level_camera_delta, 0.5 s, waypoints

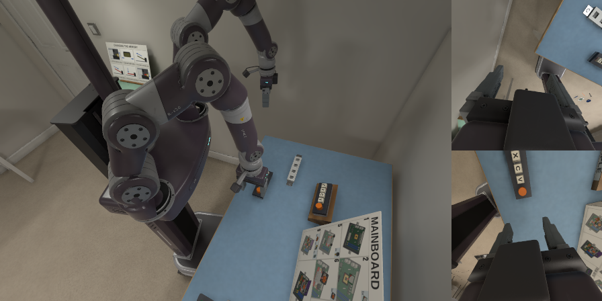R 9 676 407, 1 100 0, 90 -1 -43, 65. L 109 598 839, 0 100 0, -19 0 -98, 94. Base. Camera 805, -10 74 66, 99 13 0

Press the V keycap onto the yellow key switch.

done
